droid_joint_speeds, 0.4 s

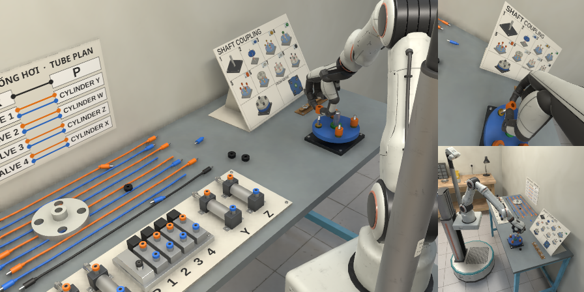R joints 34 23 102 32 33 -70, 636 -286 100, 0 0 -100, 100 -6 0, 8, tips 25 45 154, 25 84 157, 9 64 89, -15 61 79, -31 60 72. Torso joints 516. Base. Camera -376 625 880, 73 -39 -56, -50 -87 -4

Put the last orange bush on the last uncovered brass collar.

[-0.01, 0.00, 0.01, 0.00, -0.01, 0.01, 1.00, 0.000, 0.000, 0.000, 0.000, 0.000, 0.000, 0.000, 0.000, 0.000, 0.000, 0.000, 0.000, 0.000, 0.000, 0.000, 0.000, 0.000, 0.000, 0.000]
